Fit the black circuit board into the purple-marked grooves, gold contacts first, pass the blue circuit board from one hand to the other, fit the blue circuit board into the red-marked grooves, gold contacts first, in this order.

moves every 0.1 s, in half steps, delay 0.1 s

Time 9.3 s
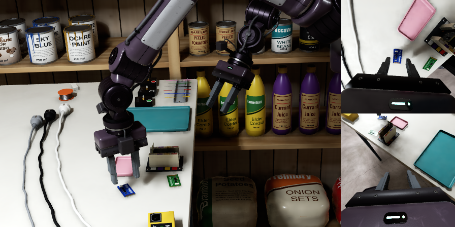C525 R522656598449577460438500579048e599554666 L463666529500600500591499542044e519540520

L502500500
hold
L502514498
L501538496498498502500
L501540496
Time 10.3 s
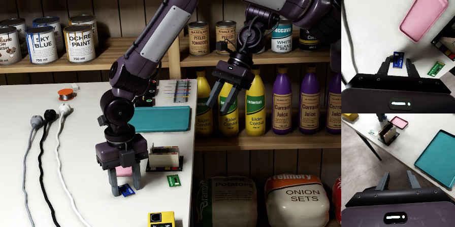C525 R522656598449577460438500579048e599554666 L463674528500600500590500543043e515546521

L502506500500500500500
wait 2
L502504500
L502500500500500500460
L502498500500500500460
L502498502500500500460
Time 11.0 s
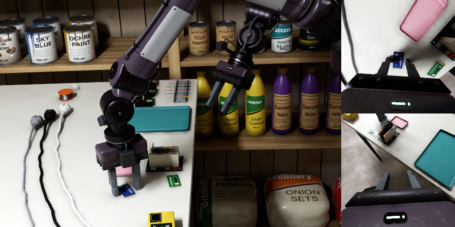C525 R522657598450577460438500579048e599554666 L463674528500600500590500543043e515546520

hold
hold
L504498499500500500466
hold
L504492499
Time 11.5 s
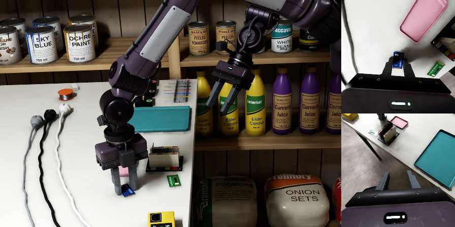C525 R522656598450577460438500579048e599554666 L463674529500600500590500543027e516546520

L504480499
L502462502500490502500
L505448503500474500500
L515440518500460500500
L526438541500450500500
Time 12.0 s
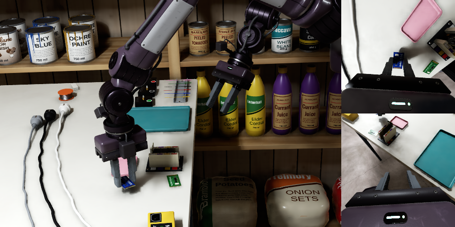C525 R522656598450577460438500579048e599554666 L463667529500600500586500551027e518541518

L535448560498446500500
L543466575498446498500e508496487
L548480582500444498500e498510488
L550490584500444500500
L548494586500444500500
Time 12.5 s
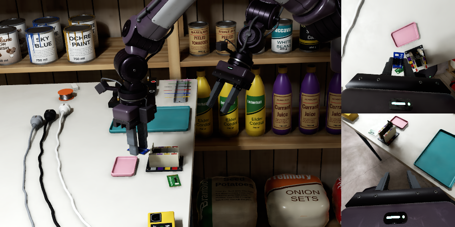C525 R522657598450577460438500579048e599554666 L473656546500600500549500587027e523536514

L550498586500442500500
L550500586500442500500
L550502586502444500500
L550508584502444500500
L550516582500446500500
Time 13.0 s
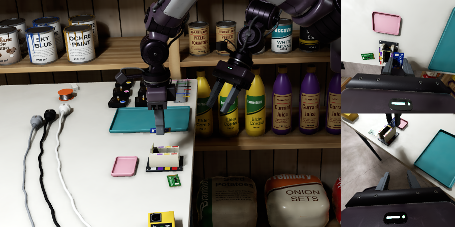C525 R522656598450577460438500579048e599554666 L485656570500600500497500600027e519539520

L542532573500446500500
L535550560502446500500
L524560539502450500500
L512558516500458500500
L505542503500474500500
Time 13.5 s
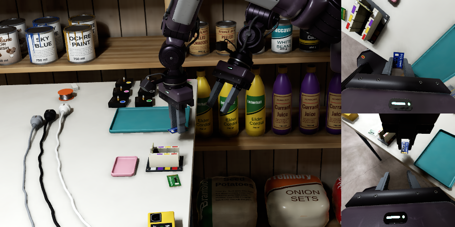C525 R522657599450577460438500579048e599554666 L496667588501600500448501585027e513548534

L504524501502490502500
L504510499
L502504500500500500519
L502502500
hold
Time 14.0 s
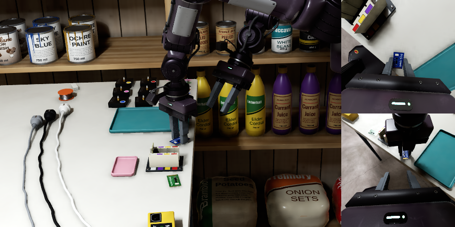C525 R522656598449577460438500579048e599554666 L496674589500600500438500579027e511552536

hold
hold
hold
hold
L502484500
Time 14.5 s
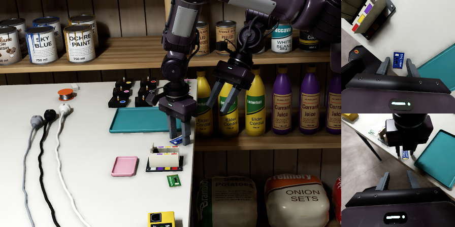C525 R522656598450577460438500579048e599554666 L496674589501600500438500579046e511552536

L502464500
L504452499
L504448499
L504462499
L502484500
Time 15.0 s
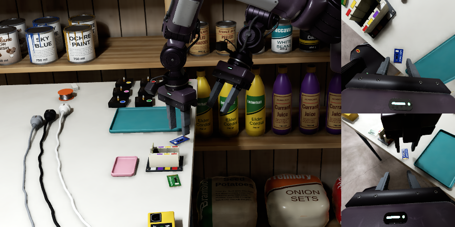C525 R522656598450577460438500579048e599554666 L496664589500600500438500579046e514547532

hold
hold
L502498500
hold
hold
L502496502
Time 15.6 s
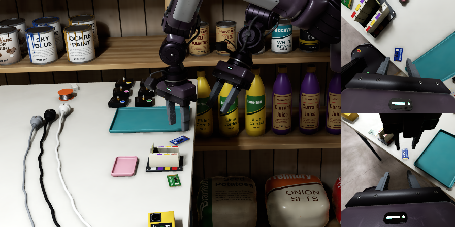C525 R522657598450577460438500579048e599554666 L496663589501600500438500579046e514546532

hold
hold
L499498496498502502497
L491490481497512508497
R498498498 L483480464496522517500
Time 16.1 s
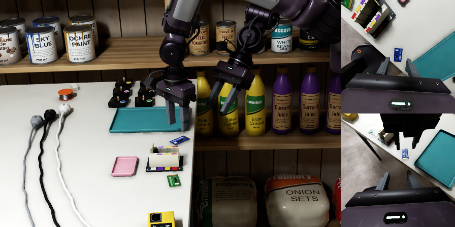C525 R522657598450577460438500579048e599554666 L495663588499600499440500580046e514546532

R476500489 L473472449493532525500
R453502480 L465466438490542530500e516482453
R443504480 L462466433490544532500e515496433
R441506480e470536470 L462470431490544532500
R443510480e472550476 L462474433490544532500
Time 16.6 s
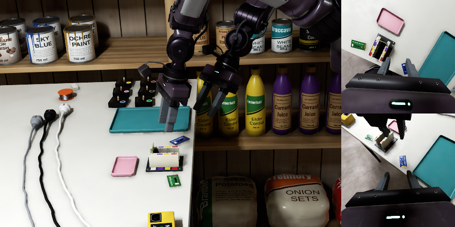C525 R511658594450577460438500579048e594557661 L486655572473596498473495596043e518542519

R447516481e475560477 L463480437490542532500
R455528484e477568477 L473498451492536527500
R466536489e483572482 L484512470493528521500
R483526496 L492510485496516513500
L499502496
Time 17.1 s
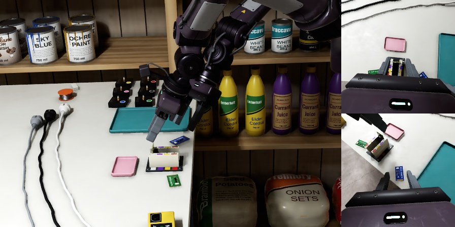C525 R498665590450577460438500579048e588574655 L478654559451587504507500600043e525543502

L504498499
hold
R502498500
hold
R502510500 L502510498
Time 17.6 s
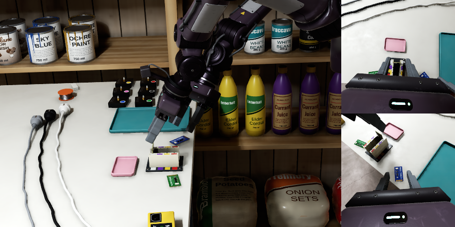C525 R498665590450577460438500579048e588575655 L478655559450587504508500600043e525544501

R500532500 L504530497500498500500
R498538500e497540490 L504536497
R500524498e499538496 L504524497
R502510500e502526500 L502510500
R504506501e499510496 L504506501
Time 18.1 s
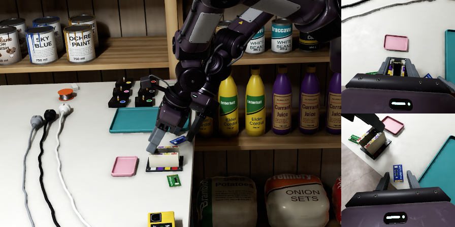C525 R497672590450577460438500579048e588582654 L478661558450587504507500600043e522547503

R504504501e497506494 L504504499
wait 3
L504498499500500500460
L504498499500500500460
L502498500500500500460
hold
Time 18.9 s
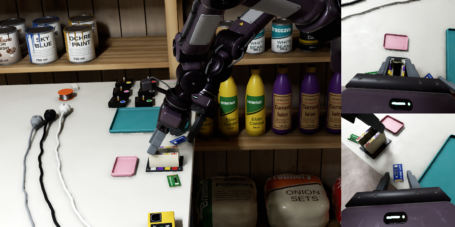C525 R497673590449576460438500579048e588583654 L478662558450587504507500600043e522548503

L502498502500500500461
hold
hold
hold
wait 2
R502500500 L502482500
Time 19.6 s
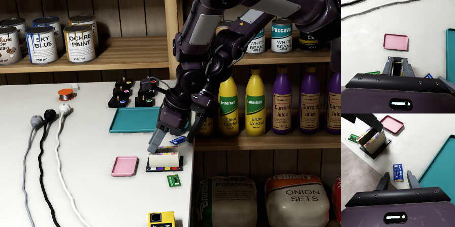C525 R497673590449576460438500579048e588583654 L478662558450587503507500600027e521548503

R502498500500500500460 L502466500
R502498500500500500460 L504452499
R502498500500500500460 L504446499
R504498499500500500460 L510458499
R504498499500500500468 L516478500
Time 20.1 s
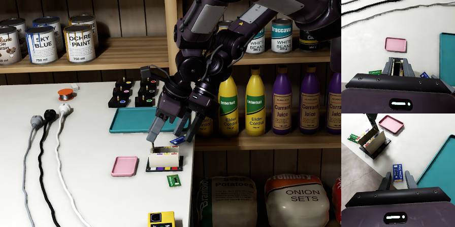C525 R497673590450577460438500579027e588583654 L478652558450587504507500600027e527543499

L520494499
L522504497
L516508498
L508508501e493500509
hold
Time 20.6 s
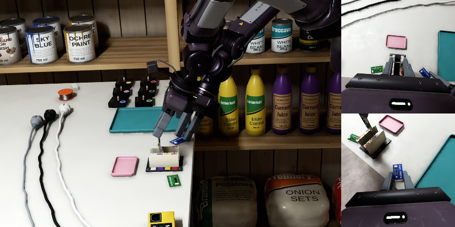C525 R497673590450577460438500579027e588583654 L482652558450587504507500600027e527543499

L502500500
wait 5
R502498502
hold
hold
hold
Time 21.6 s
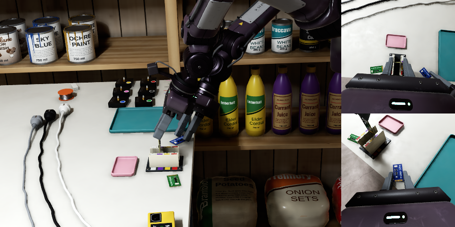C525 R497673590450577460438500579027e588583654 L482653558450587504507500600027e527542500

hold
L502500500
hold
L504502499
L504504499
L504504499
L502504500
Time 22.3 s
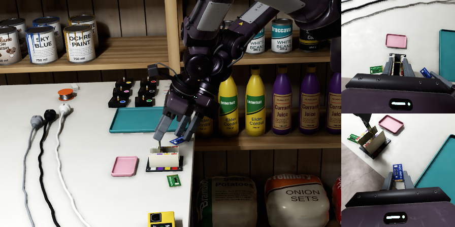C525 R497673590450577460438500579027e588583654 L482654558450587504507500600027e526543500

L502506500
L502508500
L502510500
L504508499
L504508499
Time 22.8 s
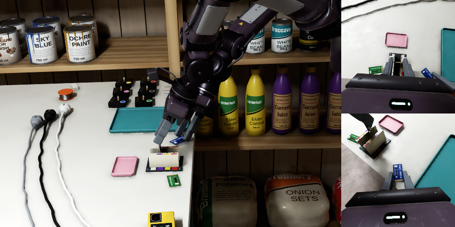C525 R497673590450577460438500579027e588583654 L482657558450587504507500600027e525545501

L504508499
L502508500
L502508500
L502508500
L502508500
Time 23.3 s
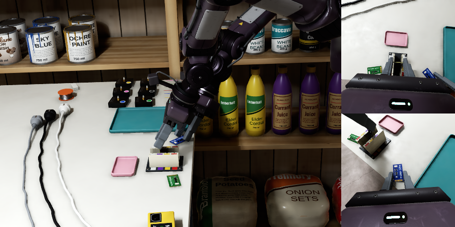C525 R497673590450577460438500579027e588583654 L482660558450587504507500600027e523546501

L502506500
L504508499
R502498502 L504508499
L502508500
L502508500
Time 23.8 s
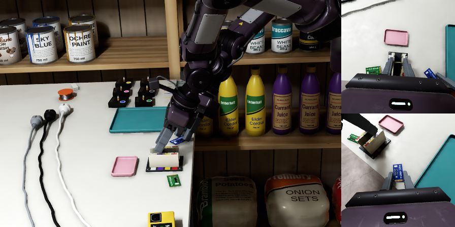C525 R497673590450577460438500579027e588583654 L482662558450587504507500600027e522548502

L502498500
hold
L502498500
hold
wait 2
R502496500 L502498500500500500517
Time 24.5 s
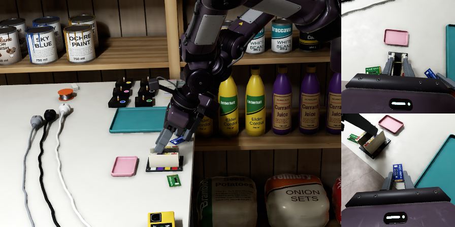C525 R497673590450577460438500579027e588583654 L482662558450587504507500600027e522548502

R502482500
R504468499
R504454501
R504446501 L504496499
R502444502499502504500 L504478499
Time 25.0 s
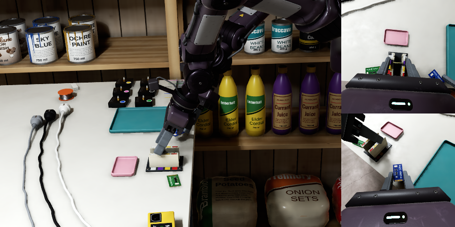C525 R497665590449577461438500579027e589579656 L482663558450587504507500600044e522548502

R503450504495504511500 L504456501
R505458507489510526500 L506446511503496490500
R506466515485516538500 L508444525505492477500
R506470517484518543500 L509440547506486469500
R506468517484518545500 L511436567507484461500
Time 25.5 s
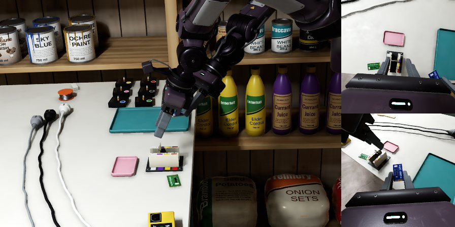C525 R497653592431560460447494584027e594576666 L483650562461592504502496600044e526543500

R508468517484518545500 L515440581508484456500
R511468519482518545500 L518444586510482456500
R511468519482518545500 L523448590510482458500
R513468518484518545500 L525454591510484458500
R512472516487516538500 L527472581509486462500
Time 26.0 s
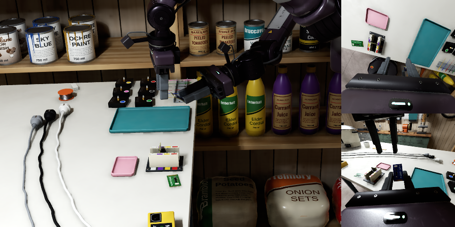C525 R500644598406516469468490594027e602592673 L488634588503599510481490598044e522536519

R510478513490512530500e508560487 L527488561508490471500
R507488507494508517500e509546491 L517496532504494485500
L507498509501498496500
hold
hold
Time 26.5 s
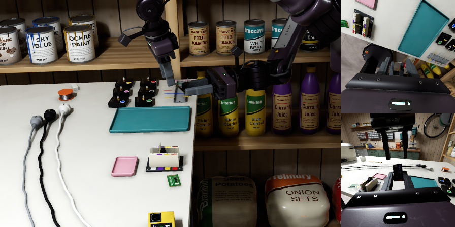C525 R501641600403502475475491596027e604600671 L491632597516598514474490596044e519537525

hold
hold
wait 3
L515516506
L526532511
L523528509502500498500
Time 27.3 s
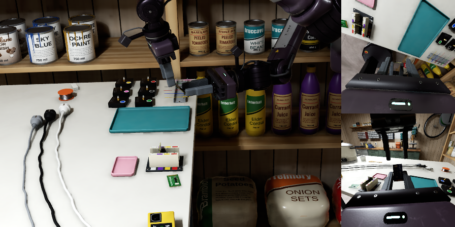C525 R501641600403502475475491596027e604600671 L492634597516598514475490596044e519538525

L517514506
L510506503500500500500
hold
hold
L502496500500500500460
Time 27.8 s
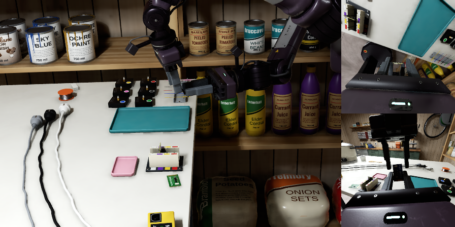C525 R501641600403502475475491596027e604600671 L495639598517598514474490596044e518540525

L502498500500500500460
L504498499500500500460
hold
L504498499500500502470
L502498502
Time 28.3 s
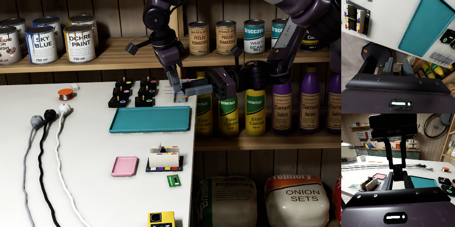C525 R501641600403502475475491596027e604600671 L495639598517598514474490596027e518540525

L502498502500500500500
hold
hold
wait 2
R504498499500498502519
hold
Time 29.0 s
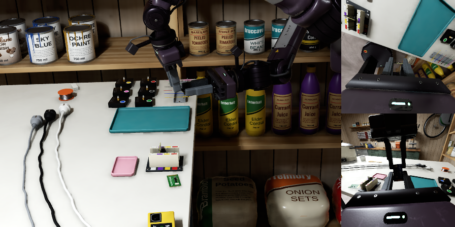C525 R501641600403502475475491596027e604600671 L495639598516598514475490596027e518540526

hold
R504498499500500500500
hold
R502498500
hold
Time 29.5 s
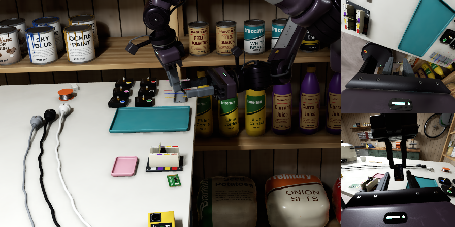C525 R501641600403501475475491596046e604600671 L495638599516598514474490596027e518540526

hold
R519498505
R546498512e530512524
R565494517e547518536 L502498486499502506500
R575490520e550510538 L501496464496506517500
R560488514e538504527 L498496440494510527500
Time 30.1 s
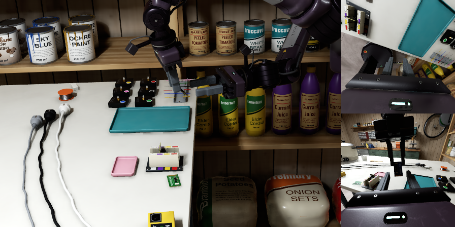C525 R509641602403502475475491596046e610602676 L495639597515598514475490596027e518540524

R529494504e520504511 L495498418491514536500
L491502408491516540500
L491504406490516542500
L491510408490516542500
L494516412490516542500
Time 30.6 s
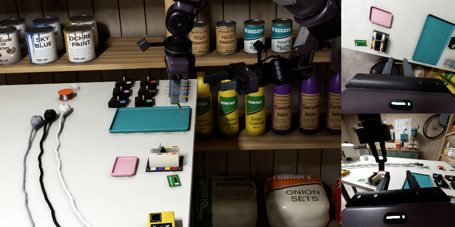C525 R516639604403502475475491596046e615602680 L493639576483598507491491599027e525538507

L495528424490514542500
L494544444489514538500
L497548464492510527500
L500538484498504512500
L502524498
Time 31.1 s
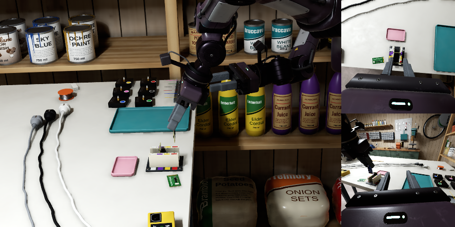C525 R517639604403501475475491596046e615602680 L491649558451587503507500600027e529546494

L502512500
L504506499
hold
hold
hold
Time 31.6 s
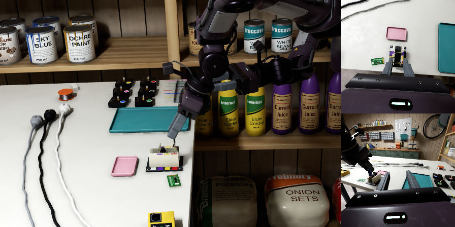C525 R516639604403501475475491596046e615602680 L491653557450587504507500600027e527548494

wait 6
L502500498
L502502498498500500500
L502502500
L502502500
L502502500
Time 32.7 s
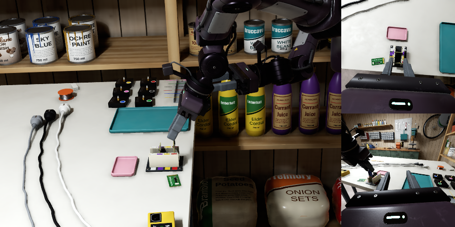C525 R516639604403501475475491596046e615602680 L491654557450587503507501600027e527548495

L502504500
L502508500
L502510500
L502508500
L502508500
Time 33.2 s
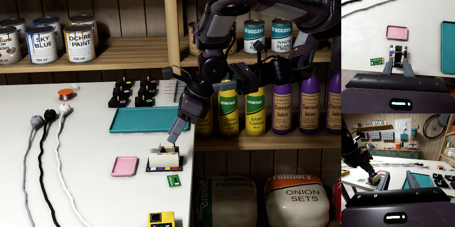C525 R516639604403501475475491596046e615602680 L491656557450587503507501600027e526550495

L504508499
L504508499
L502508500
L502508500
L502508500
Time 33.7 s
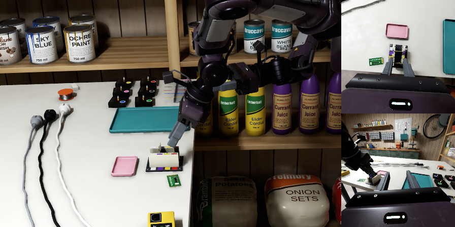C525 R516639604403501475475491596046e615602680 L491659557450587503507501600027e524551496

L502508500
L504508499
L504508499
L502508500
L502508500
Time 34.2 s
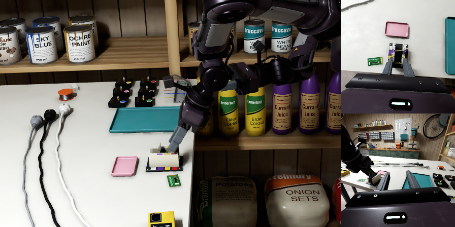C525 R516639604403501475475491596046e615602680 L491662557450587503507501600027e523553497

L502508500
L504506499
L502498500
hold
hold
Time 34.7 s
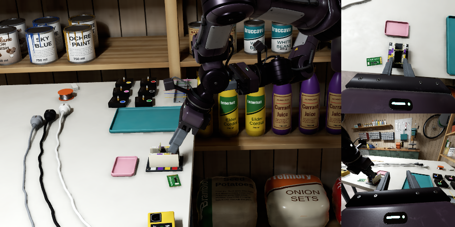C525 R516639604403501475475491596046e615602680 L491663557450587503507500600027e523554497

hold
hold
hold
L504498499500500500517
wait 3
L502500500
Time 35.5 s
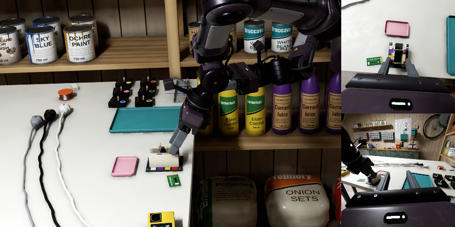C525 R516639604403501475475491596046e615602680 L491663557450587503507500600044e523554497

hold
hold
L502496500500500502500
L502494500
L504476499
L504456497
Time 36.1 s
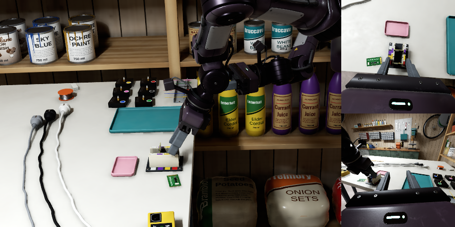C525 R516639604403501475475491596046e615602680 L491663557450586503507500600044e523554497

L510442499
L516434500
L520432497
L518438496
L512462498
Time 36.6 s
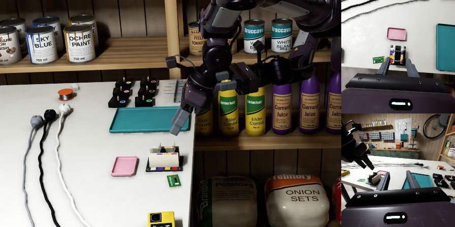C525 R517639604403501475475491596046e615602680 L493647557450586504507500600044e530546493

hold
hold
hold
L502498500
hold
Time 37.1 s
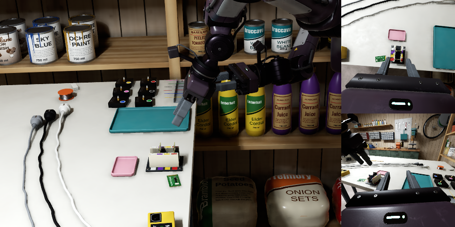C525 R516639604403501475475491596046e615602680 L494643557450586503507500600044e532543492

hold
hold
hold
hold
hold
